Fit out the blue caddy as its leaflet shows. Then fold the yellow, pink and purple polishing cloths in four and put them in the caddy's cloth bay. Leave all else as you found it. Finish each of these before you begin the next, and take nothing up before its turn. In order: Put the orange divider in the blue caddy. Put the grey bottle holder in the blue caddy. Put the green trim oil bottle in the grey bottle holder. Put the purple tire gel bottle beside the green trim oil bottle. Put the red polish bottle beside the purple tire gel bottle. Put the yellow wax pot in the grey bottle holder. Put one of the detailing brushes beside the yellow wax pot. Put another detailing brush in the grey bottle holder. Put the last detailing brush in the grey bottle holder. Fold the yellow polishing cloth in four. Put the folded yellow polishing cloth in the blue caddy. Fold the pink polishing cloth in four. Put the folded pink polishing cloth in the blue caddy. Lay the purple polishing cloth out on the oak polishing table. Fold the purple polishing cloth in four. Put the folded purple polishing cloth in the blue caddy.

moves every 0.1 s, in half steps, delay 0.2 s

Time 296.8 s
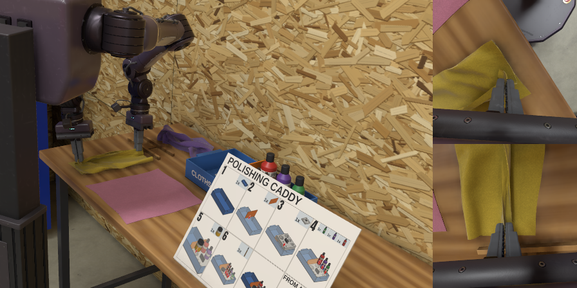C523 R445706710502598482442515580002e473591670 L401706680516598493401517503002e349582715

R496504503e482518502 L496506503
R500504500 L498504500
L498502498498500500500
hold
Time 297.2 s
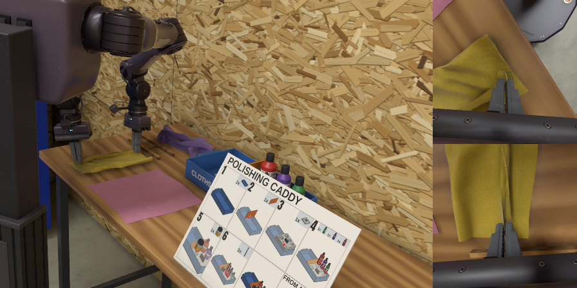C523 R444708712503598481442517580002e468595671 L400708682517598492402517503002e347583715

R500498498
hold
R502498498500500498516 L500500498500500500516
R502498498
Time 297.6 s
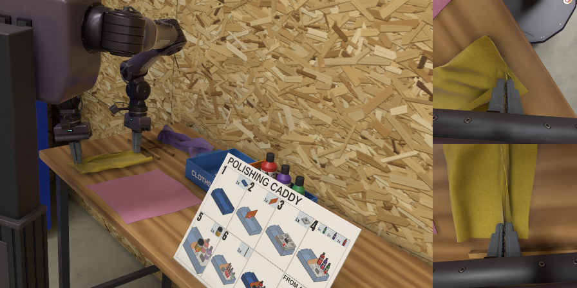C523 R444708712502598481442517580002e468595671 L400708682517598491402518503002e347583715

hold
hold
hold
hold
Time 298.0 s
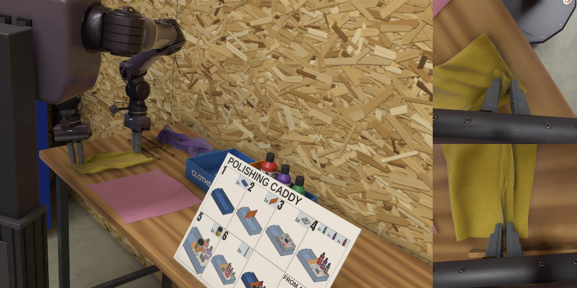C523 R444708712503598481442517580018e468595671 L400708682517598491402518503018e347583715

hold
L500498498
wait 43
R498498498 L500498500500498500500
R496498501 L498498502500496500500
R497498504 L495500505500494500500
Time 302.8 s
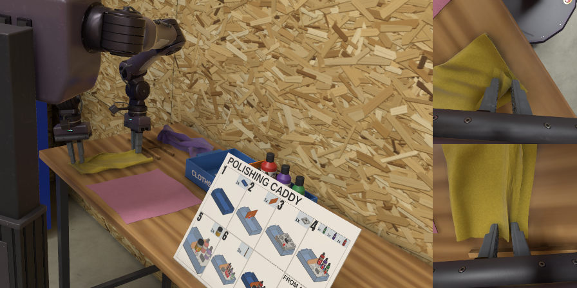C523 R444708712503598481442517580018e468595671 L400708682517598491402518503018e346583715

R495498507 L493500507500494500500
R491498507 L491500509498492502500
R491498509 L489498511498488502500
R491494511 L491494511500486502500
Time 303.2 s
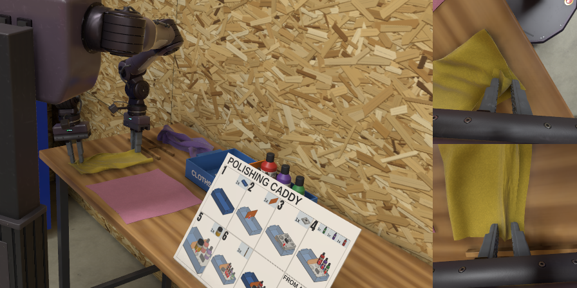C523 R443708714503598481442517580018e465596671 L399708684517598491402517498018e344583715

R491488509 L491490511500484502500
R493484507502500502500 L493484509498482502500
R495480505504500503503 L493482507499478504500e480500499
R498478498504504503500 L495480507501474504500e476502499
